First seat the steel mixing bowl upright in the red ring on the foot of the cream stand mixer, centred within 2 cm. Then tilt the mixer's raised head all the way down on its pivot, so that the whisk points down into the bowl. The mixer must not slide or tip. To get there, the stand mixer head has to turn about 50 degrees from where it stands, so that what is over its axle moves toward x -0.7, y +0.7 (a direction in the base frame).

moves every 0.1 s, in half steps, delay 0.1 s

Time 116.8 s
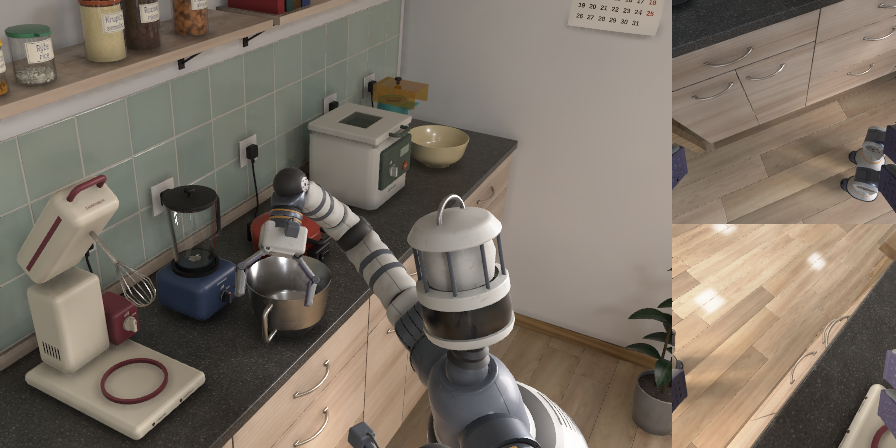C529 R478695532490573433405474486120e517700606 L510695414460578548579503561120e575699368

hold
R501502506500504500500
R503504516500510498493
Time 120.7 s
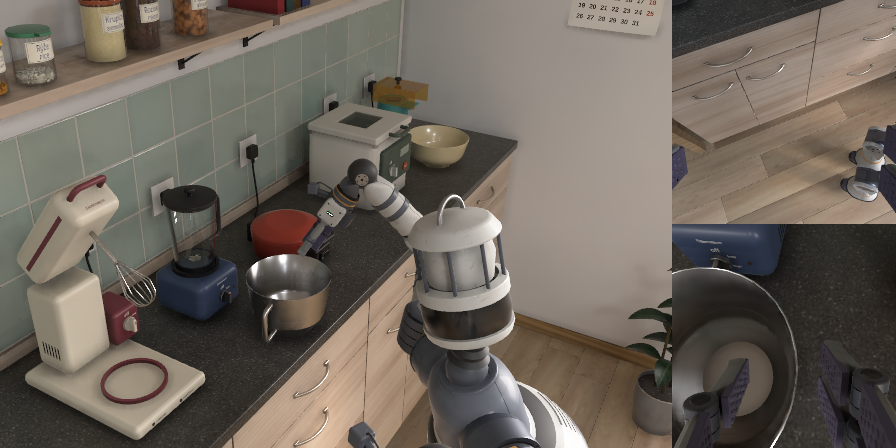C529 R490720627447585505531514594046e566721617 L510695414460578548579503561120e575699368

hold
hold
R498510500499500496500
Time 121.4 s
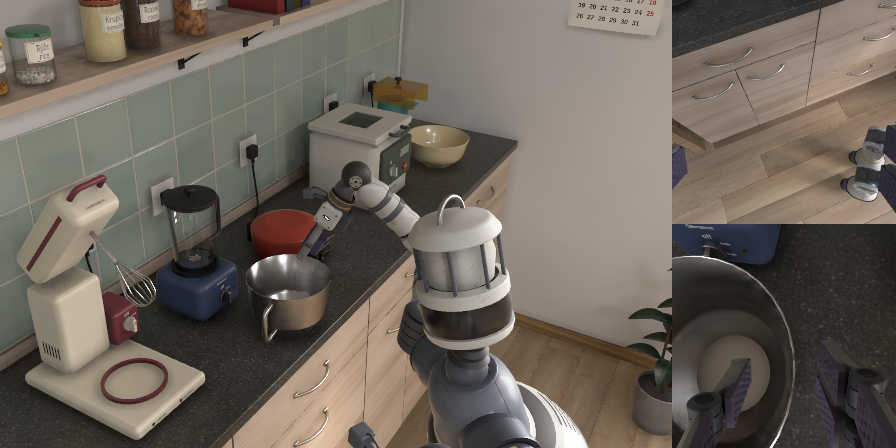C529 R489725628453588503531514594046e565720617 L510695414460578548579503561120e575699368

R486560500
R490548500500500500500
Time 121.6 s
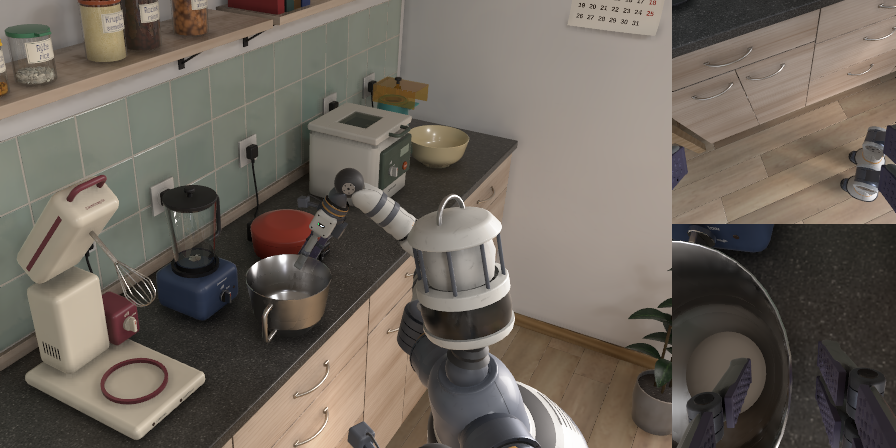C529 R487733628456590502532513594046e565722617 L510695414460578548579503561120e575699368

R492536499
R494520499
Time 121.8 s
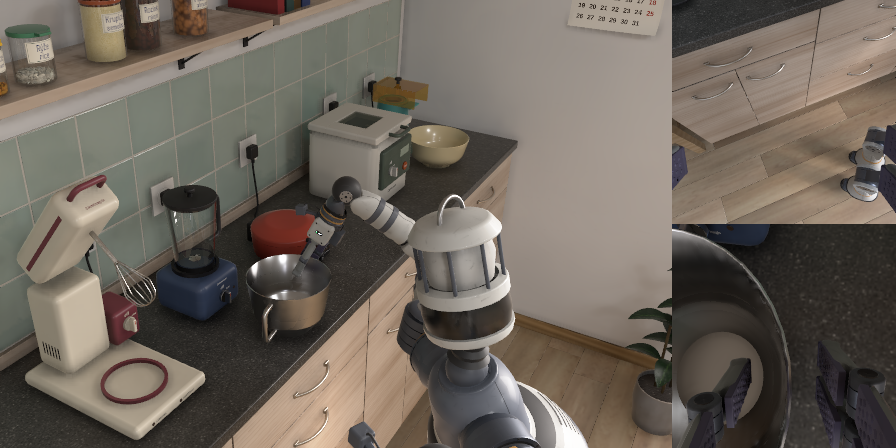C529 R486736628456590502531514594046e567723617 L510695414460578548579503561120e575699368

hold
hold
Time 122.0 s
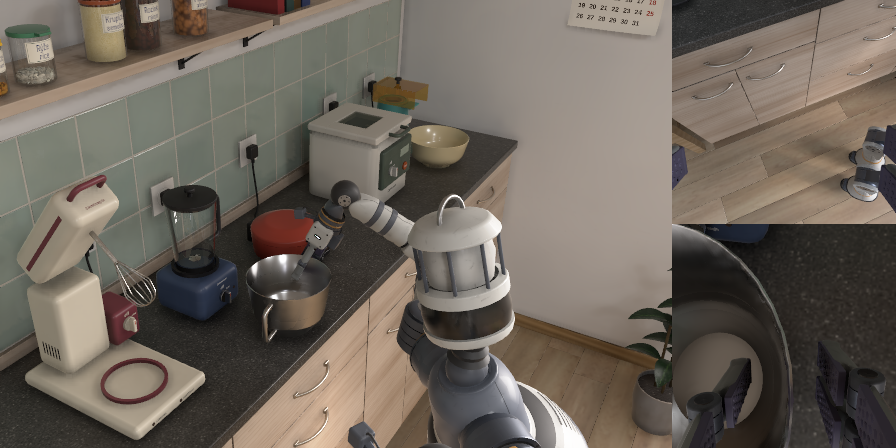C529 R486737628456590502531514594046e567723617 L510695414460578548579503561120e575699368

R502500500500500500460
R502500500500500500460
R500500500500500500460
hold
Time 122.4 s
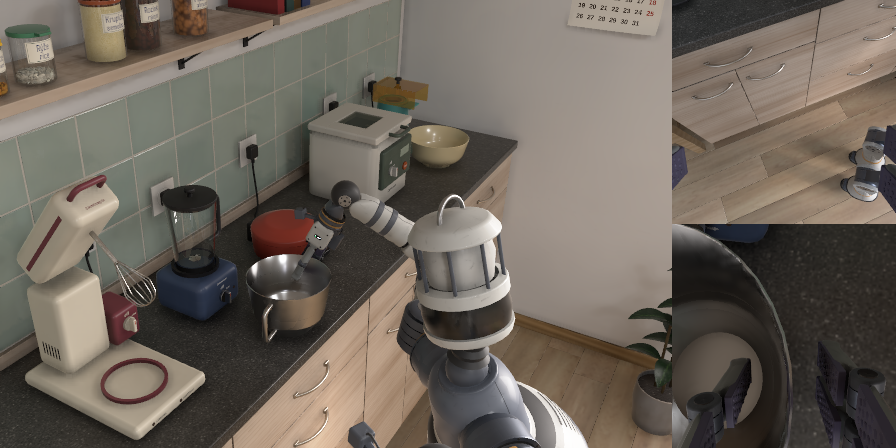C529 R486737628456590502531514594046e567723617 L510695414460578548579503561120e575699368

hold
R500500500500500498468
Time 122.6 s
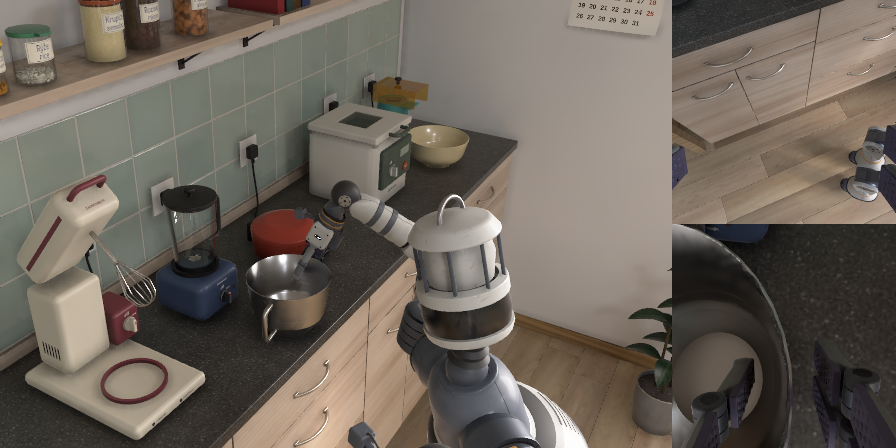C529 R486737628456590502531514594032e567723617 L510695414460578548579503561120e575699368

hold
R500500500500500500500
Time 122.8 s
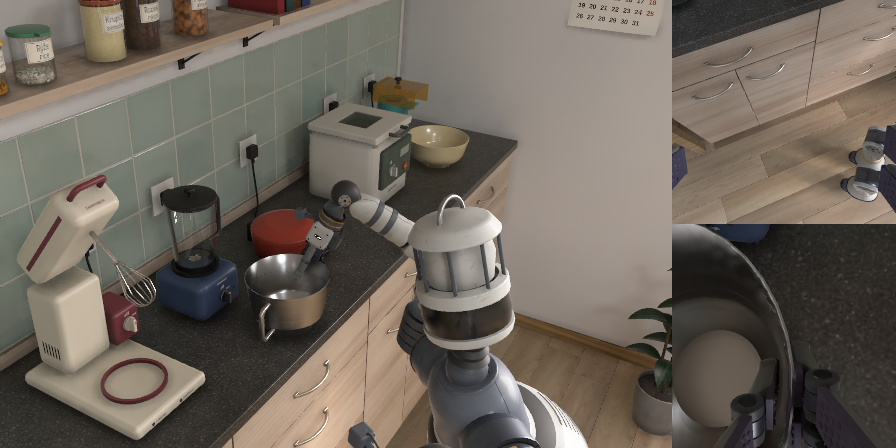C529 R486737628456590502531514594006e567723617 L510695414460578548579503561120e575699368

hold
R500500500
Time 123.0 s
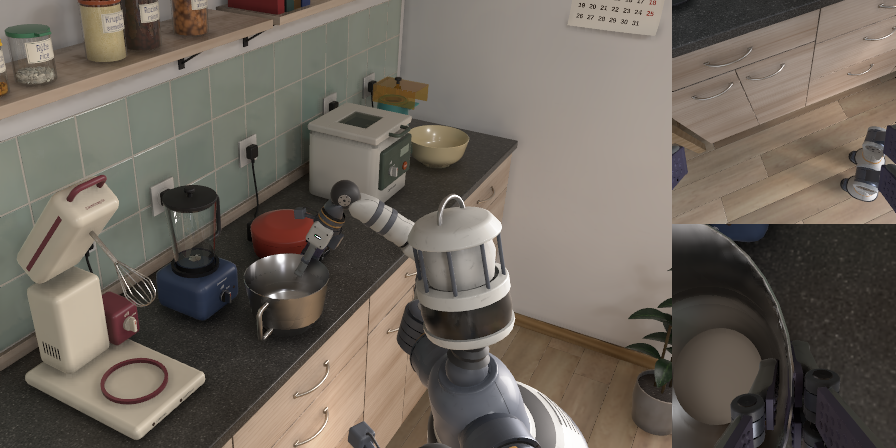C529 R486737628456590502531514594006e567723617 L510695414460578548579503561120e575699368

hold
hold
hold
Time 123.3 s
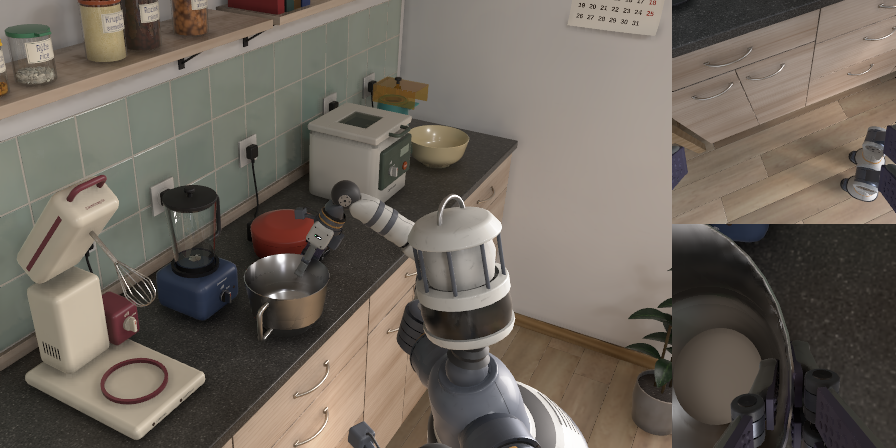C529 R486737628456590502531514594006e567723617 L510695414460578548579503561120e575699368

hold
R500484500498500500500
R500466500
R498440498494500503500
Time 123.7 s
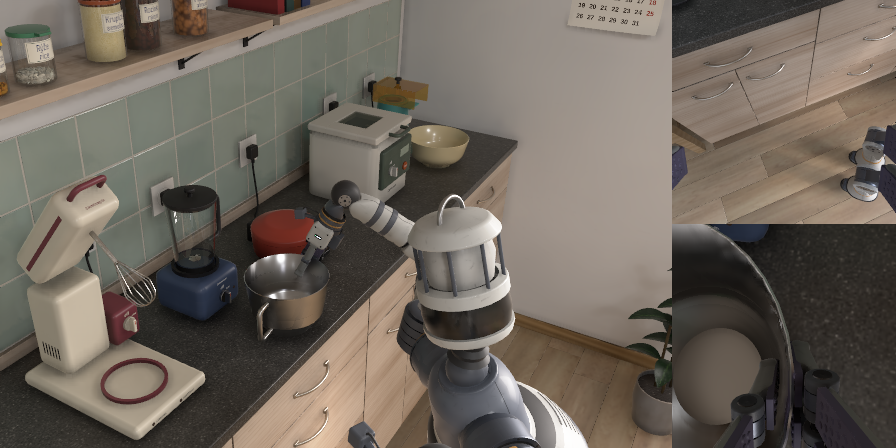C529 R486737628456590502531513594006e566723617 L510695414460578548579503561120e575699368

R500426498490502504500
R500432498
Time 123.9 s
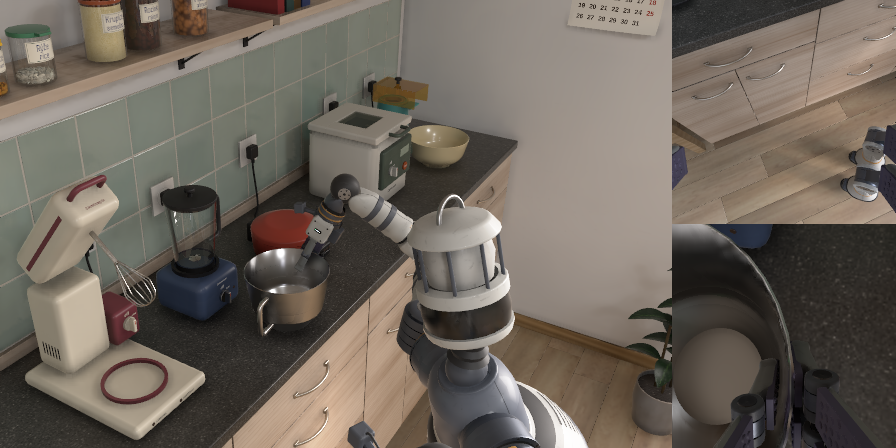C529 R486732628456590501531514594006e564721617 L510695414460578548579503561120e575699368

R500450498494502503500e478482502
R498472498
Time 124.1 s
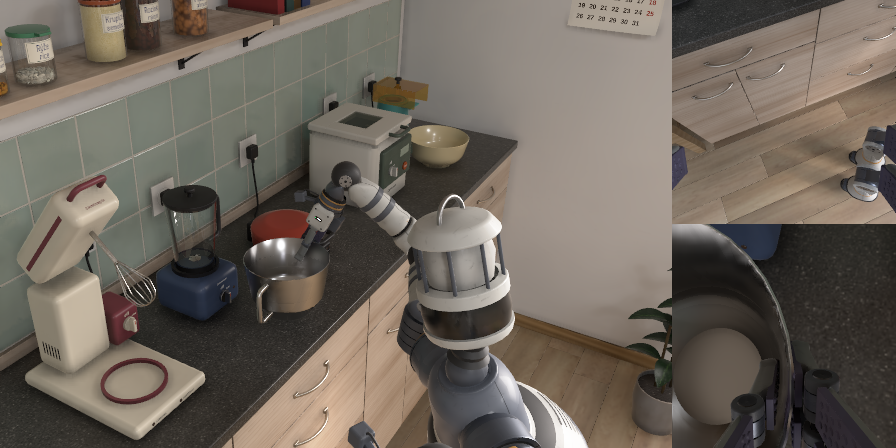C529 R486725628456590499531516594006e559719618 L510695414460578548579503561120e575699368

R500486500496500503500
hold
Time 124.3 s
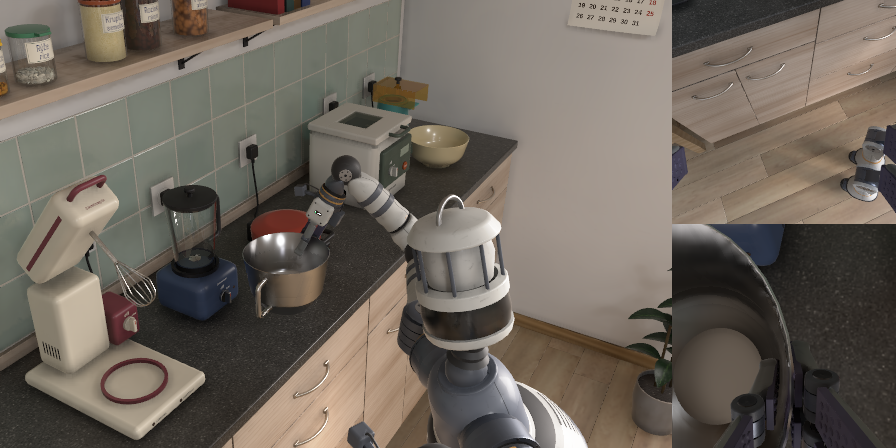C529 R486722628456590499532516593006e558718618 L510695414460578548579503561120e575700368

hold
R502498498496500503500
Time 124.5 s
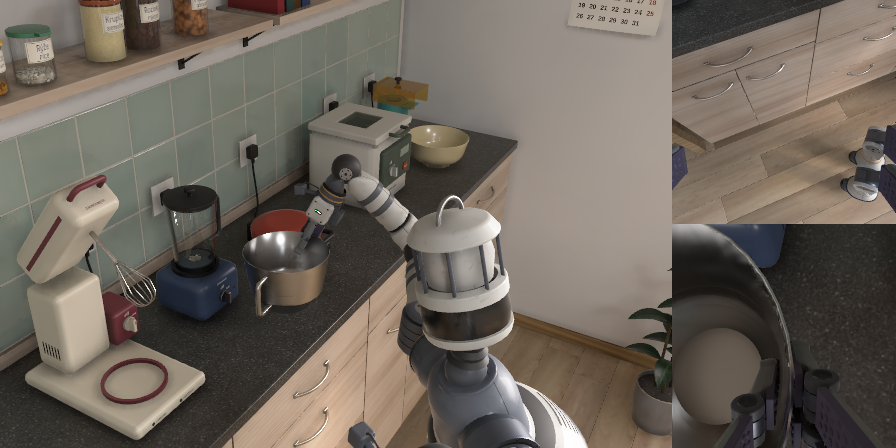C529 R486722628455590499531517593006e558718618 L510695414460578548579503561120e575700368

R502498498494500503500
hold
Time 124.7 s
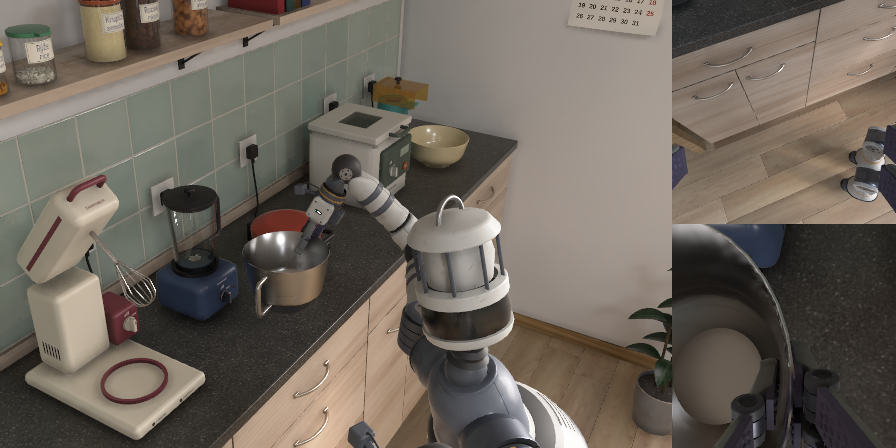C529 R486722628455589499531517593006e559718618 L510695414460578548579503561120e575700368

hold
R489496486498502500500
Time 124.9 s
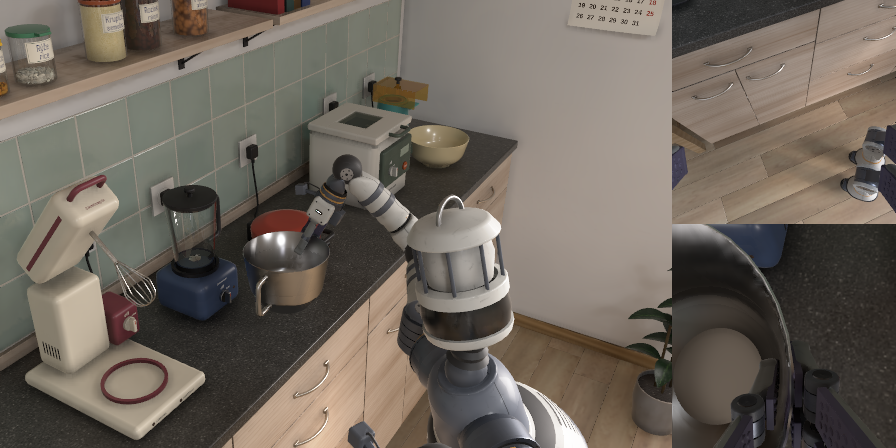C529 R486722628455589498531518593006e559718618 L510695414460578548579503561120e575700368

R476496468498504500500
R458496444500506500500
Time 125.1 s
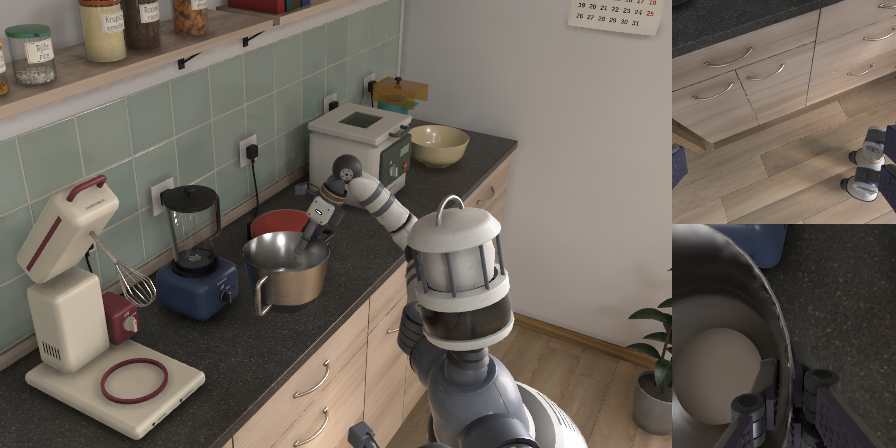C529 R485722628455589498532518593006e558718618 L510695414460578548579503561120e575700368

R446498426500506500500
R438498413500508500500
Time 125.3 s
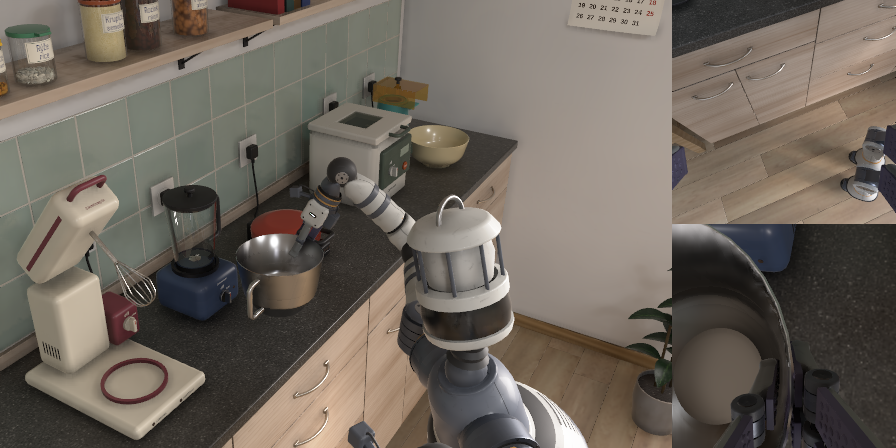C529 R482722623455589501534517592006e556717618 L510695414460578547579503561120e575700368

R433498408498508500500
R428496405496508501500
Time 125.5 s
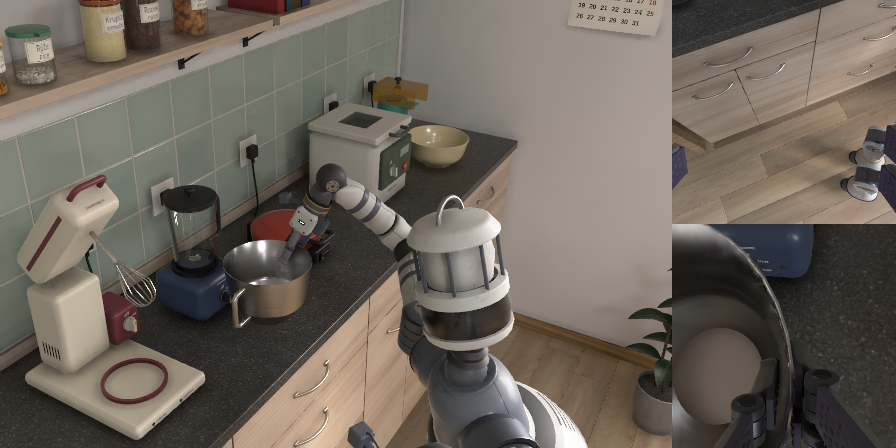C529 R476722615456590504538515592006e550717618 L510695414460578547579503561120e575700368

R427498407496508501500
R425498408496510503500
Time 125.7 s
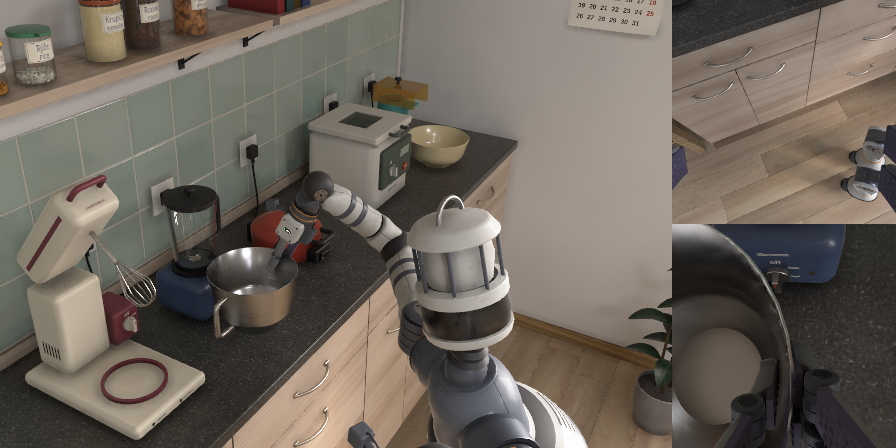C529 R469722606456590506541514590006e541716617 L510695414460579547579503561120e575700368

R422496412496510503500
R416496415494508503500e406482462 Le500500502
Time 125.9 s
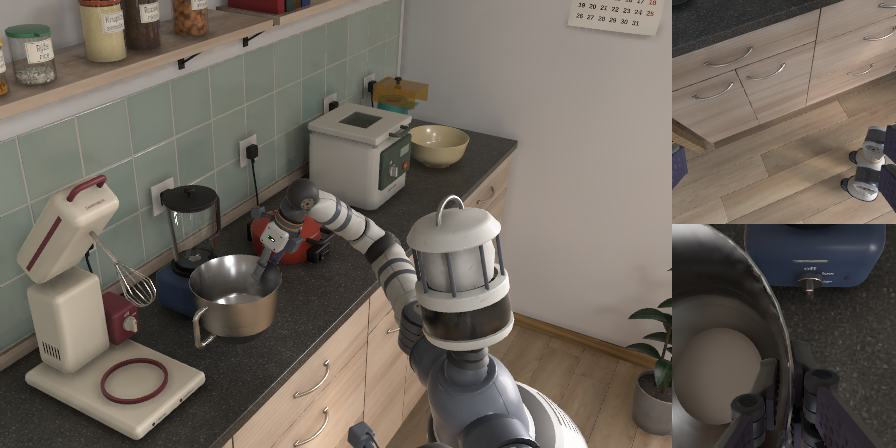C529 R460722595457590508545514588006e526715613 L510695414460579547579503561120e575700368

R413496420494508503500e413476456
R412494424497510505500e421468453
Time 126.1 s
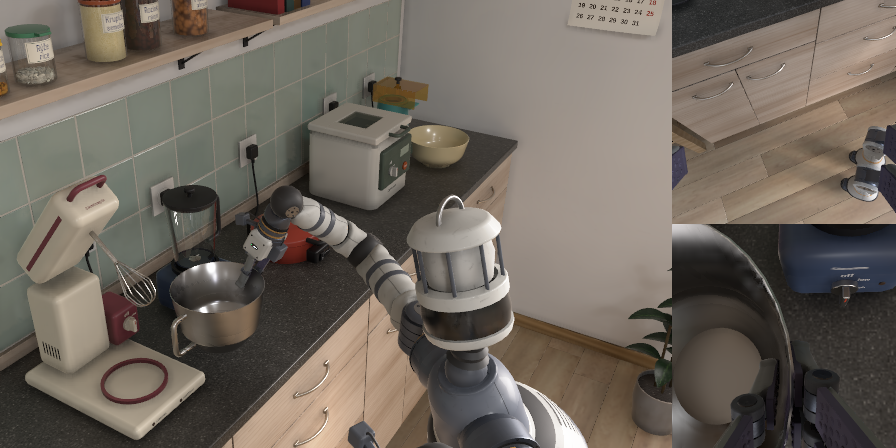C529 R453722588458590509548514587006e521714611 L510695414460579547579503561120e575700368

R410496425497510505500e421472445
R410496425497510505500e426466438
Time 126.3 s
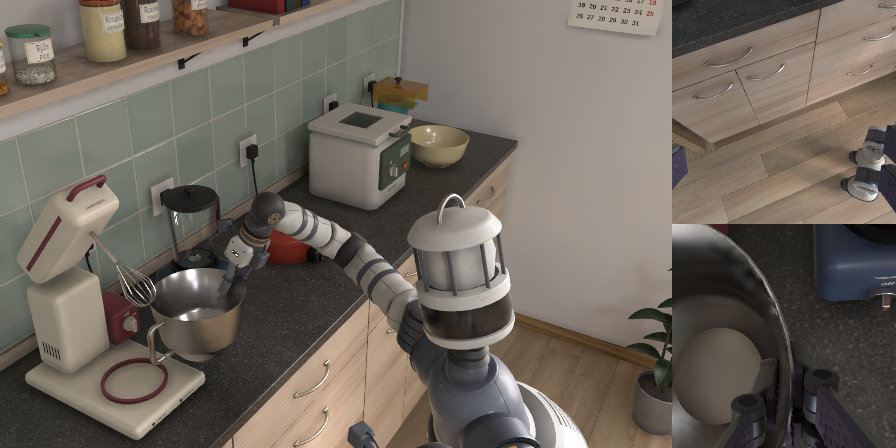C529 R445722581458590510551514585006e513711606 L510695414460578547579503561120e575699368

R410496425497510505500e431468433
R415494430497510505500e437466428
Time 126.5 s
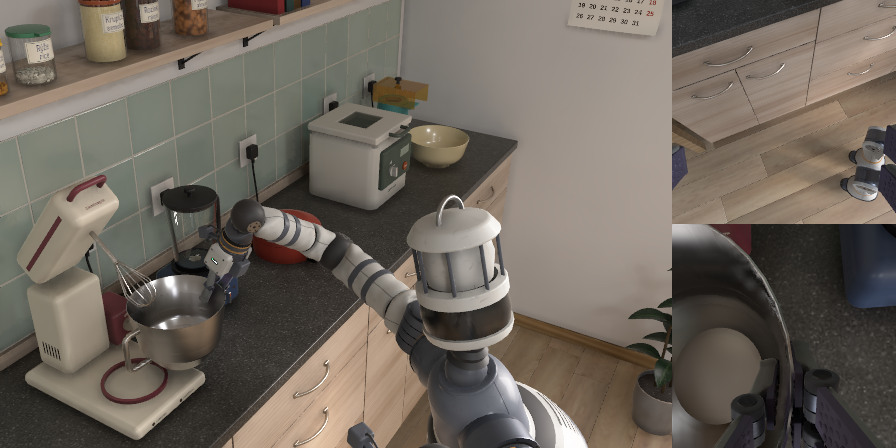C529 R436722574459590512554514583006e505708600 L510695414460579547579503561120e575700368

R422498437497508505500
R438494450497506507500
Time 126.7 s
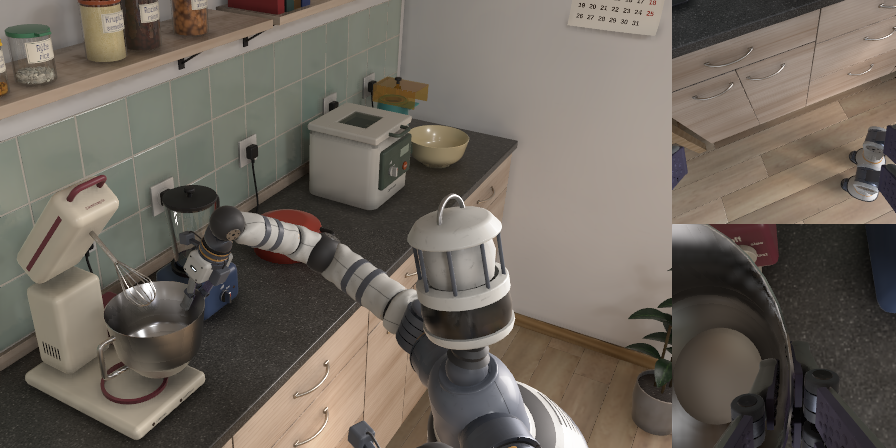C529 R427722566460590514558513581006e498705592 L510695414460579547579503561120e575700368

R458496467
R479496483
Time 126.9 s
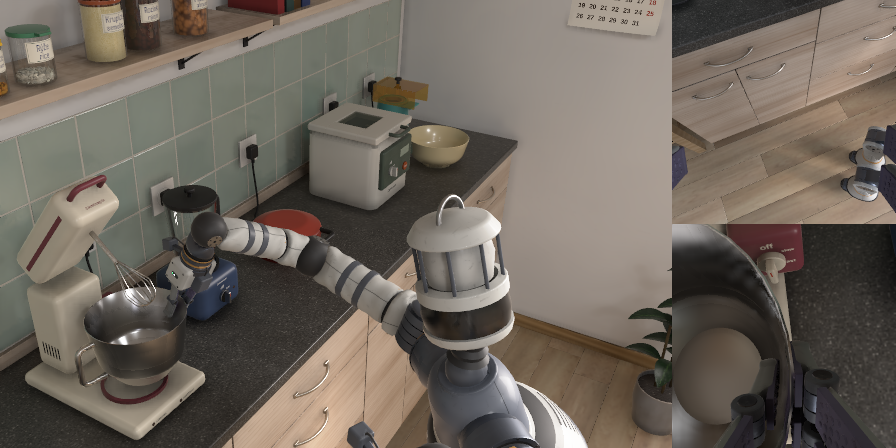C529 R421722561459590515560514579006e493703585 L510695414460579547579503561120e575700368

hold
hold
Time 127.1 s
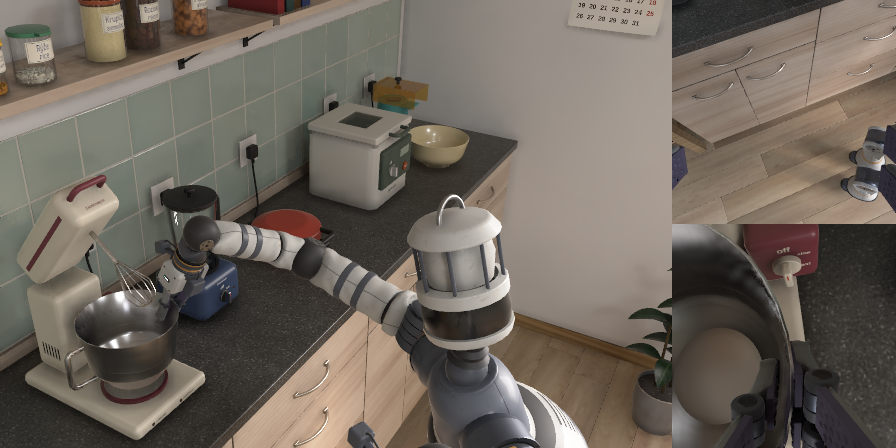C529 R418722558459590515560514579006e492702582 L510695414460578547579503561120e575700368

hold
hold
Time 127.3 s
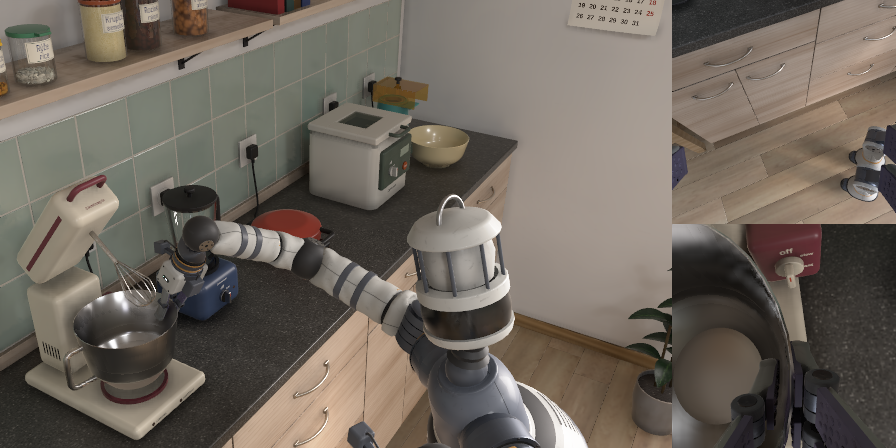C529 R418722558458590515560515579006e492702582 L510695414460578547579503561120e575700368

R498506500
R498516500498500502500
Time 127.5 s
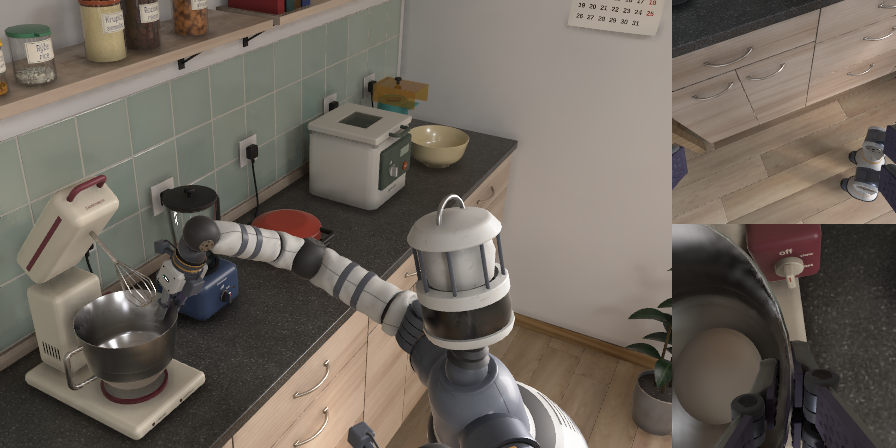C529 R418722559458590515559515579006e492702583 L510695414460578548579503561120e575700368

R500520502
R500518502
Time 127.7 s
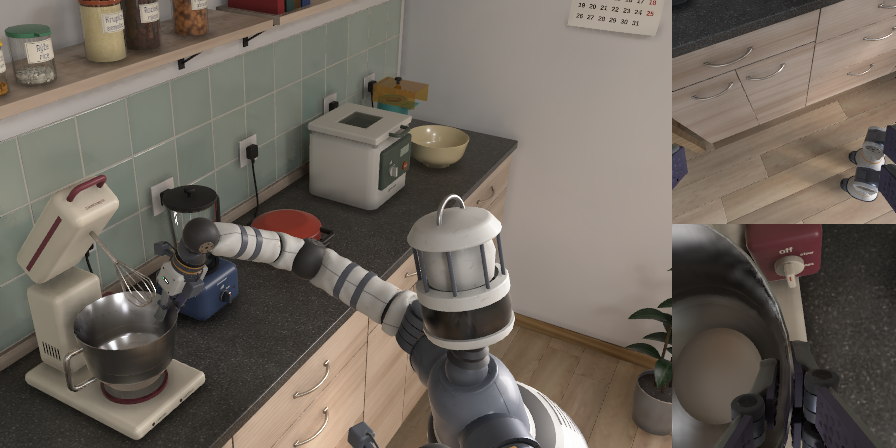C529 R418723559458590515559515579006e492703583 L510695414460578548579503561120e575700368

R500516500498500500500
R500514500
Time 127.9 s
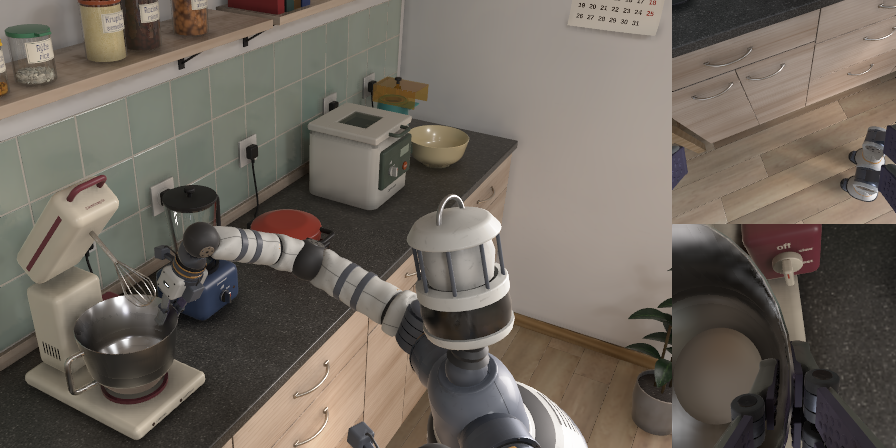C529 R418726559458589515559514579006e492704584 L510695414460578548579503561120e575700368

hold
R502500500
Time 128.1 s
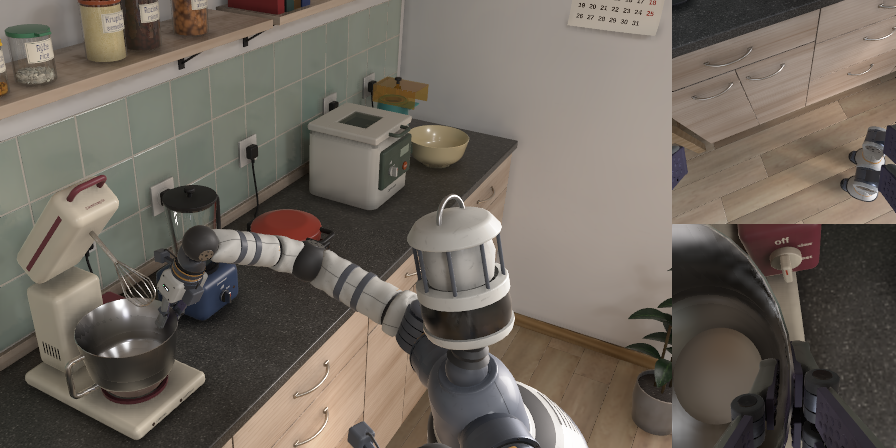C529 R417728559459590515559514579006e492705584 L510695414460578548579503561120e575700368

R502498500498502502500
hold
